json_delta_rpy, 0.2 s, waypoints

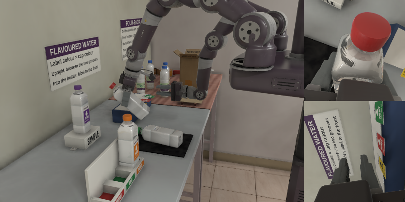R 579 -141 136, 98 21 -1, -1 0 -100, 24. L 582 150 166, 29 -2 -96, 41 -90 14, 59. Base. Camera -92 1055 544, 49 -81 -32, -86 -51 -2

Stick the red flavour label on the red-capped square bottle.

{"right": {"position": {"x": -0.1, "y": 0.4, "z": 0.2}}, "left": {"position": {"x": 8.5, "y": 25.0, "z": 6.3}, "rotation": {"roll": 0.4, "pitch": 3.5, "yaw": 2.3}, "grip": 0.57}, "base": {"forward": 0.0, "left": 0.1, "turn_left": 0.0}}
